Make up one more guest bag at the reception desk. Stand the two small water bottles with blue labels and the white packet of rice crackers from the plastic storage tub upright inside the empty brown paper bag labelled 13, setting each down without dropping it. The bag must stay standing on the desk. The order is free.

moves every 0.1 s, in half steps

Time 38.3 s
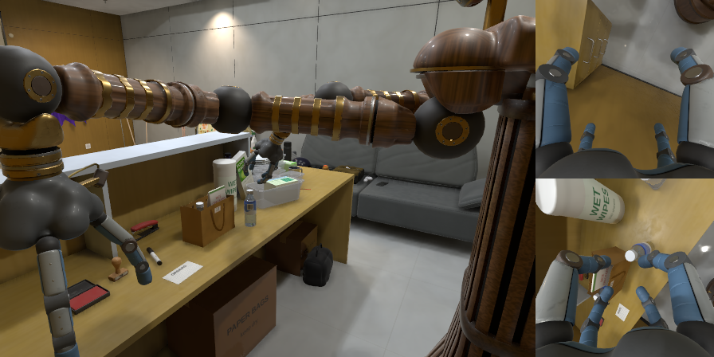C516 R484596590454585524542545421073t500454679i546500679m500546679r454500679e544511475 L427571340498600500581501558196t500610679i610500679m500390679r390500679e478513432

R519534521
R504530513499500498500
R497516505
R501504502
hold
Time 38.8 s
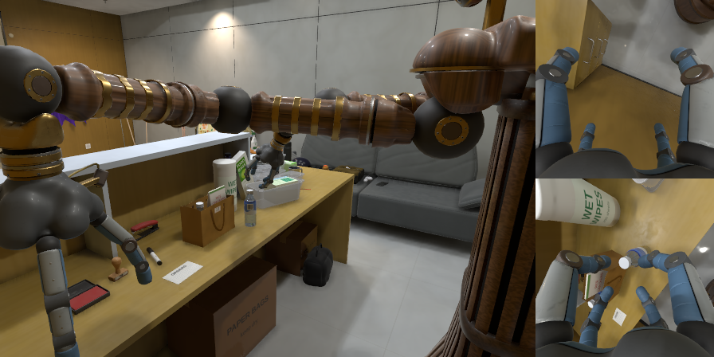C516 R485602593455586523542544421073t500454679i546500679m500546679r454500679e543515478 L427571341498600500581501558196t500610679i610500679m500390679r390500679e478513432

hold
R490510507t500502500i497500500m500497500r504500500
R476526512t500508500i492500500m500491500r506500500
R471538515t500510500i495500500m500495500r506500500
R469544514t500504500i495500500m500495500r506500500
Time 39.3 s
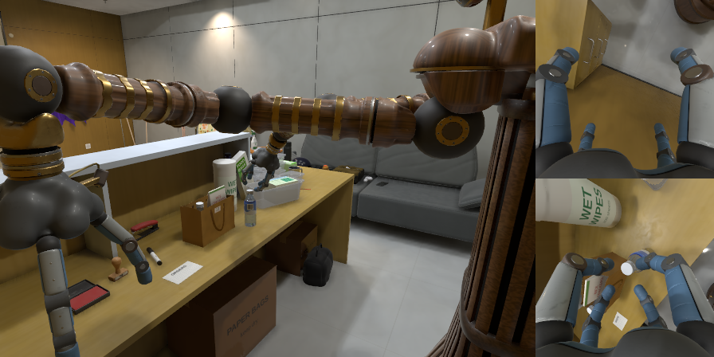C516 R479608595455586523543544421059t500462679i540500679m500540679r459500679e542519482 L427571341498600500581501558196t500610679i610500679m500390679r390500679e478513432

R478546511t500501500i499500500m500499500r502500500
R489544506t500502499i494500498m500494498r506500498
R499536503501500502500t500502500i498500500m500498500r503500500
R503528501t500501500i498500499m500497499r503500499
R503516501t500501500i497500499m500497499r504500499
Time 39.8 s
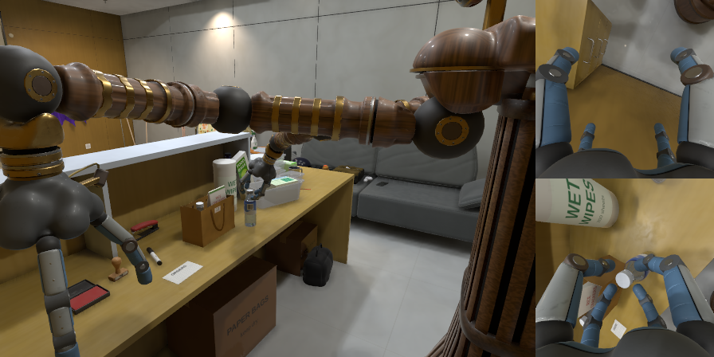C516 R476619596455586524542544421053t500463678i536500678m500536678r465500678e541527485 L427571341498600500581501558196t500610679i610500679m500390679r390500679e478513431

Rt500499500i500500501m500499500r501500500
Rt500502499i498500499m500497499r503500499
Rt500501501i501500501m500501501r498500501
Rt500502500i498500500m500499500r502500500
Rt500502501i498500501m500498501r503500501
Rt500505501i496500501m500497501
Rt500504500i496500500m500497500r504500500
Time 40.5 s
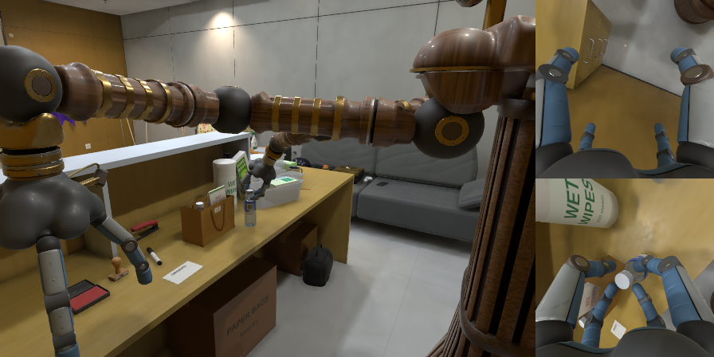C516 R476619596454586524542544421047t500467679i533500679m500533679r469500679e541527486 L427571341498600500581501558196t500610679i610500679m500390679r390500679e478513431

Rt500506500i495500500m500495500r505500500
Rt500506500i495500500m500495500r505500500
Rt500505500i495500500m500496500r505500500
Rt500506500i495500500m500501500r505500500
Rt500501500i495500500r505500500
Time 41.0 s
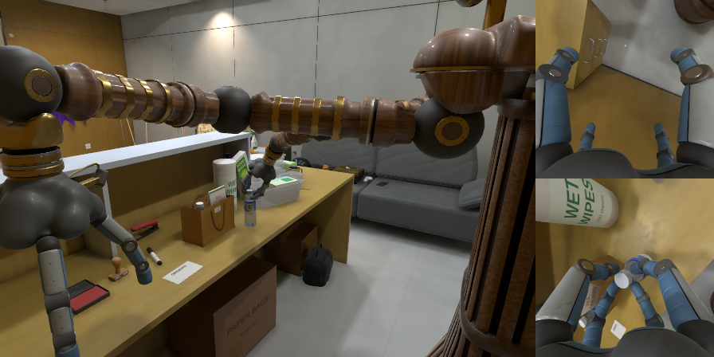C516 R476619596454586524542544421036t500474680i526500679m500530679r475500679e541527486 L427571341498600500581501558196t500610679i610500679m500390679r390500679e478513431

Ri495500500r505500500
Rt500499499i495500500r500500499
Rt500503499i498500499m500499500r503500499
Rt500507497i492500496m500492497r510500496
Rt500511496i488500493m500487494r516500493
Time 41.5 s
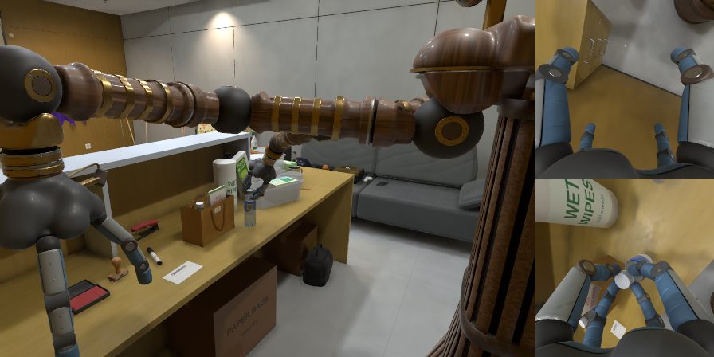C516 R476619596454586524542544421034t500476679i522500679m500530679r477500680e541527486 L427571341498600500581501558196t500610679i610500679m500390679r390500679e478513432

Rm500487494
Ri487501493
Rt500508495i486501492m501488495r514499492
Rt500509494i484501491m501487494r516499491
Rt500511494i483501490m502486493r518499490
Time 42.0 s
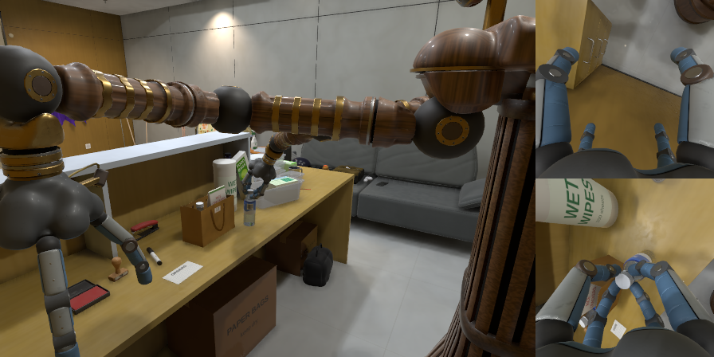C516 R476619596455586523542544421031t500477678i522499679m499528678r478501679e541527486 L427571341498600500581501558196t500610679i610500679m500390679r390500679e478513432

R503498501i482501490m502485493
R503482501r518498490
R503460501t500509496i485502492m502489496r515498492
R503438501501498502500t500508496i484501491m502490496r518496490
R504422499t500509496i483500491
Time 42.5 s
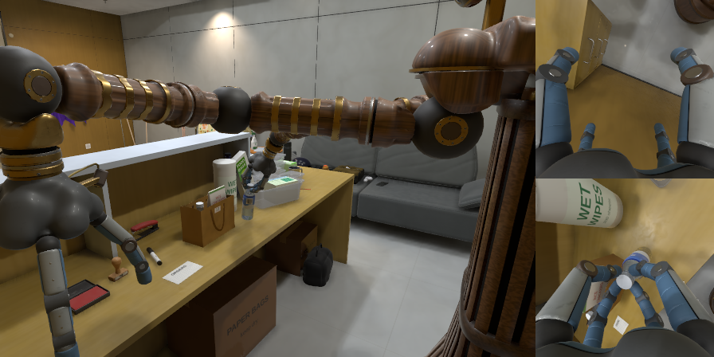C516 R476610597454586523543544421026t500479677i523500679m500525677r479502679e541523485 L427571341498600500581501558196t500610679i610500679m500390679r390500679e478513432

R504408499500498500500i482500490r518495490
R504400501500498500500
R503396501500498500500e504440499
R500394500500496500500e505438503
R494394496
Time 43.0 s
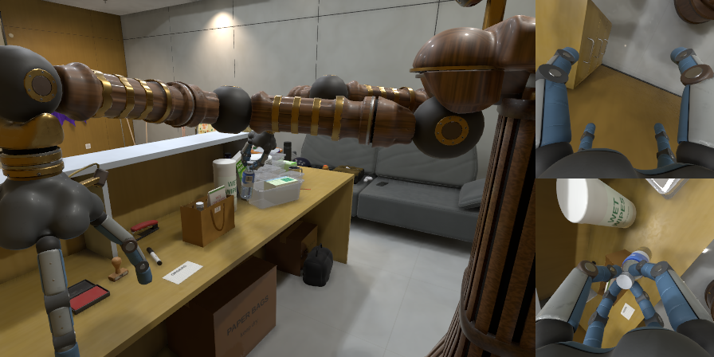C516 R476582596454586522545544422026t500479678i523500679m500525677r479502679e542507483 L427571341498600500581501558196t500610679i610500679m500390679r390500679e478513431

R486398490500496500500r518494490
R470404478500492500500
R456414468501488502500
R442432458501480502500
R432452450500472500500
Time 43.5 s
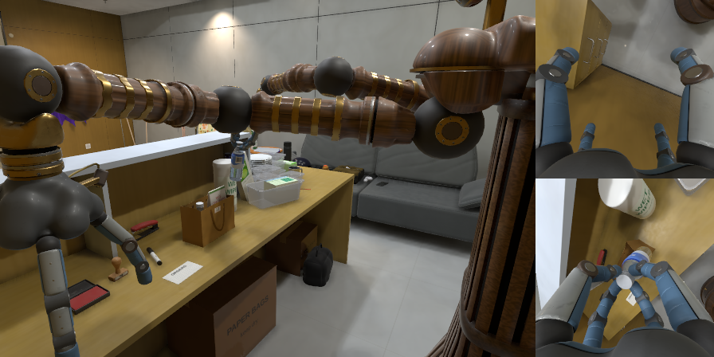C516 R463560587451586516555544429026t500479678i523500679m500525677r479502679e545495482 L427571341498600500581501558196t500610679i610500679m500390679r390500679e478513431

R424472447500472500500
R422486445499474503500t501509495m502491496r518493490
R425498448499476503500
R432502450501478502500
R439506454501482502500
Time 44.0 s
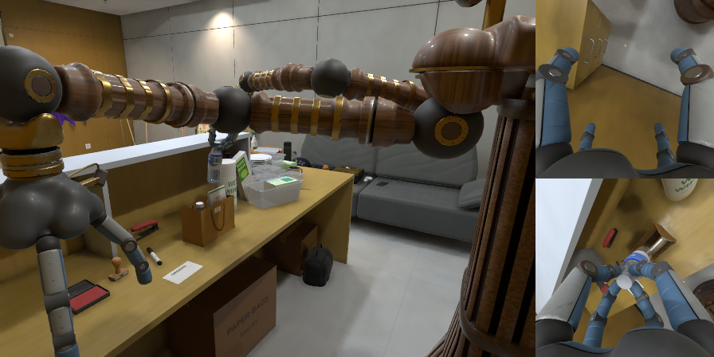C516 R441559572450586504570544443026t500479678i523500679m500525677r479501679e543496487 L427571341498600500581501558196t500610679i610500679m500390679r390500679e478513432

R447508460499484504500
R458512467499486504500t501509495i481501489m503492497
R466512473499488503500
R472510479499490503500
R481506485499492503500
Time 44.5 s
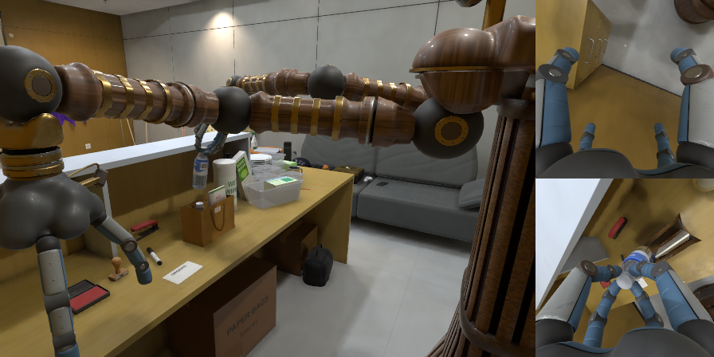C516 R430563564449586498576544452026t500480677i523500679m500525677r479501679e542499492 L427571341498600500581501558196t500610679i610500679m500390679r390500679e478513432

R491502492
hold
hold
hold
R494496502500500494500
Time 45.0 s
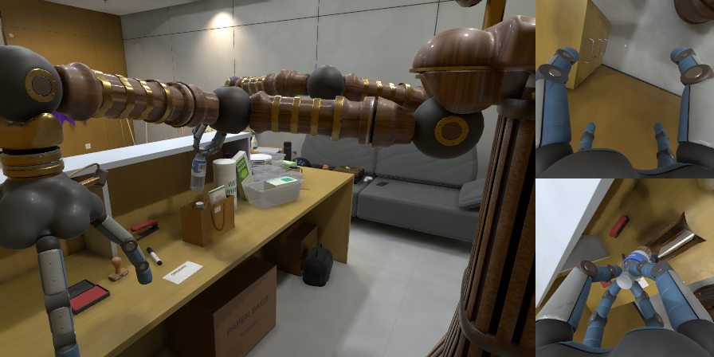C516 R429563563449586497576543452026t500480677i523501679m500525677r479501679e541500493 L427571341498600500581501558196t500610679i610500679m500390679r390500679e478513432

R487498504500500485500
R485502507499500484500
R488504508498500486500
R490504507498500486500
R493510504498500488500t501509495i480500489m503493497r518493490
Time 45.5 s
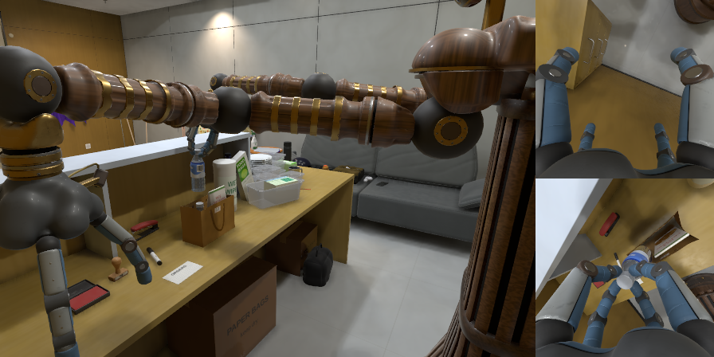C516 R424566565464593496582530452026t500480677i523501679m500525677r479501679e540504510 L427571341498600500581501558196t500610679i610500679m500390679r390500679e478513432

R499526503
R502540499
R504550499
R504552499
R504546501500500500500t501509495i480499488
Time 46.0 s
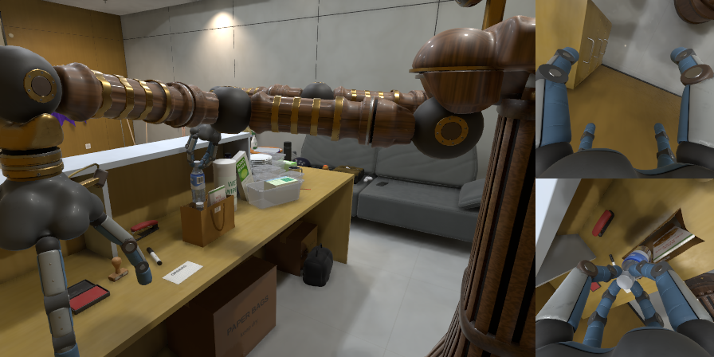C516 R423579565465594496583529452026t500480677i522501679m501525677r479500679e539511515 L427571340498600500581501558196t500610679i610500679m500390679r390500679e478513431

R503538503t501509495
R502530506t501509495
R498528507t501509495
R499532504t501509495r517494490
R503538503t501509496m502494497
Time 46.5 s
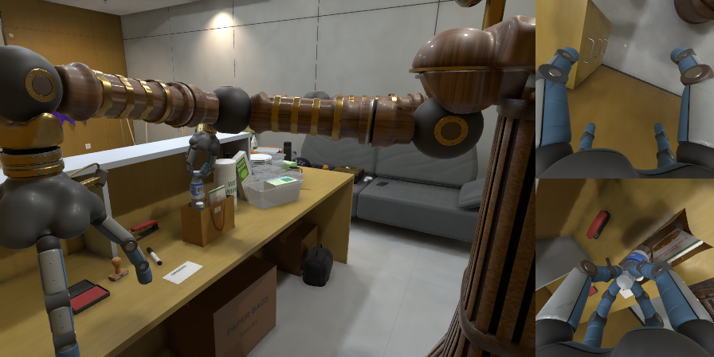C516 R421590566465594496583528452026t500480677i522501679m501525677r479500678e539517520 L427571341498600500581501558196t500610679i610500679m500390679r390500679e478513432

R504544501t502509496
R506548500t502509496
R506542500t502509495i480498488
R508534498t502509495
R506528498t502509495
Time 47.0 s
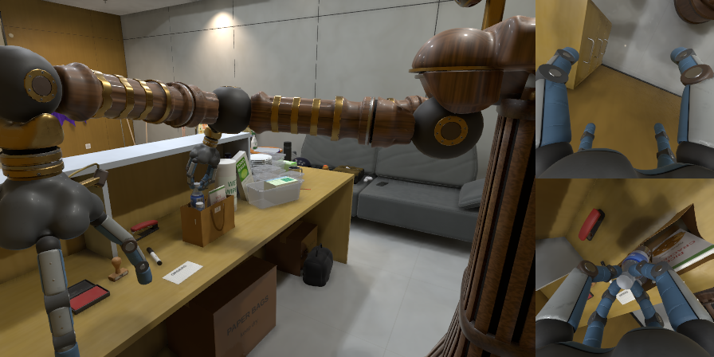C516 R421602567465594496583529452026t500480677i522501679m501525677r479500678e539525522 L427571341498600500581501558196t500610679i610500679m500390679r390500679e478513431

R506528498t502509495
R508524499t502509495
R508514499t502509495
R508504499t502509496
Rt502509496
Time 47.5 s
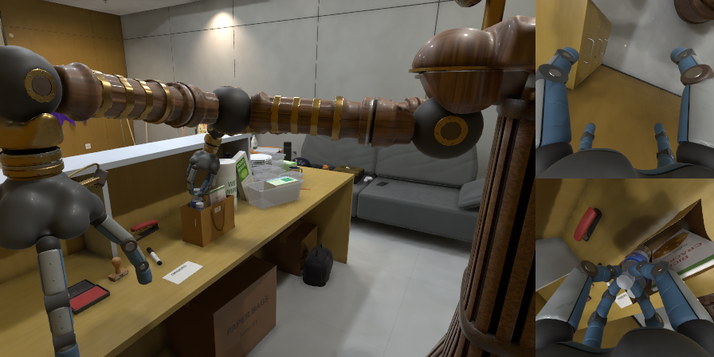C516 R420608566465594496583529452026t500480677i522501679m501525677r479500678e540528524 L427571341498600500581501558196t500610679i610500679m500390679r390500679e478513431

Rt502509496
Rt502509495
Rt502509495
Rt502509495m502495498
R510494499t502509495i479497488
R512494498t502509495
Rt502509495
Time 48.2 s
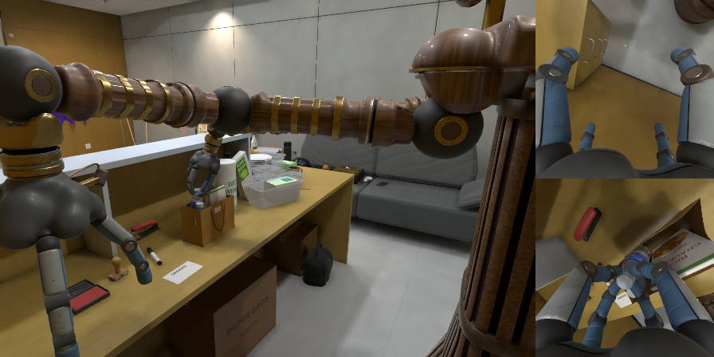C516 R421608566465594496583529452026t500480677i522501679m501525677r479500678e540528523 L427571341498600500581501558196t500610679i610500679m500390679r390500679e478513431

Rt502509495
Rt502509495
Rt502509495
R510496499t502509495
R510500499t502509495
R508504498t502509495i479497487
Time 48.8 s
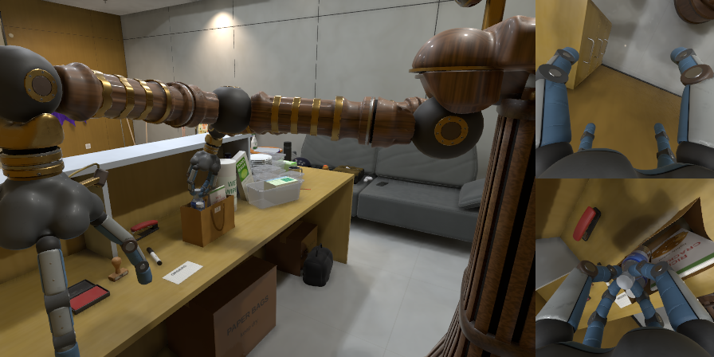C516 R421609566465594496583529452026t500480677i522501679m501525677r479500678e540528522 L427571341498600500581501558196t500610679i610500679m500390679r390500679e478513432

R508508499t502509495
R508508499t502509495r518495490
R508506499t502509496
R508504499t502509496
R508504499t502509495
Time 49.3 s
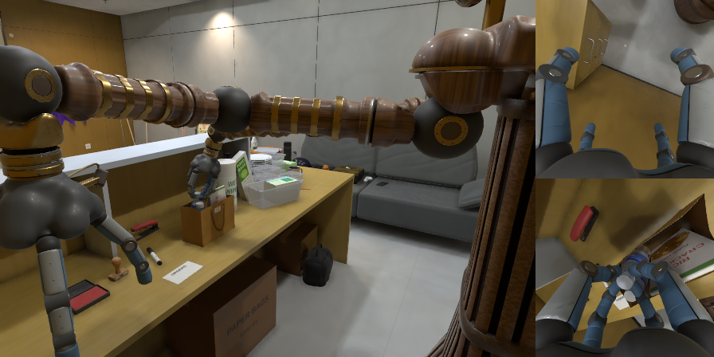C516 R421612566465594496583529452026t500480677i522500679m501525677r479500678e540530524 L427571341498600500581501558196t500610679i610500679m500390679r390500679e478513431

R508504499t502509495
R508506499t502509495
R508506499t502509495
R508506499t502509495
R510504499t502509495i479496487m501495498
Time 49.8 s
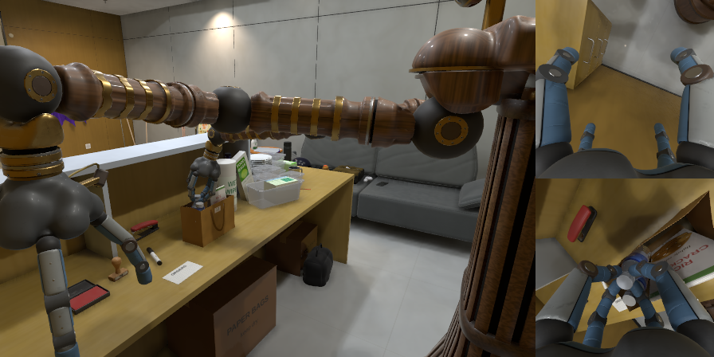C516 R421615566465594496583529452026t500480677i522500678m501525677r479500678e540532526 L427571341498600500581501558196t500610679i610500679m500390679r390500679e478513431

R510506499t502509495
R510506497t502509495
R510506499t502509495
R508504499t502509495
R508504499t502509495
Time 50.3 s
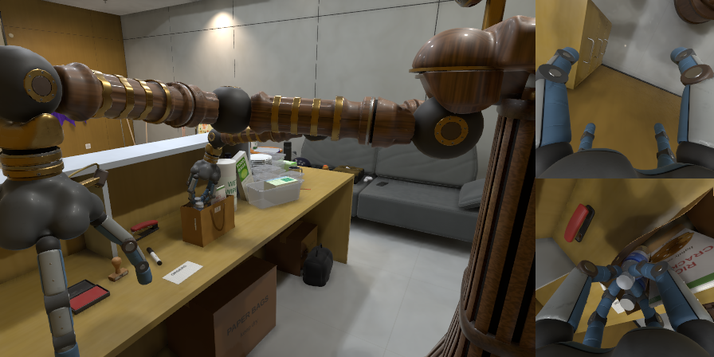C516 R421618566465594496583528452026t500480677i522500678m501525677r479500678e541534527 L427571341498600500581501558196t500610679i610500679m500390679r390500679e478513431

R510502499t502509495
Rt502509495
Rt502509495
Rt502509495
Rt502509495
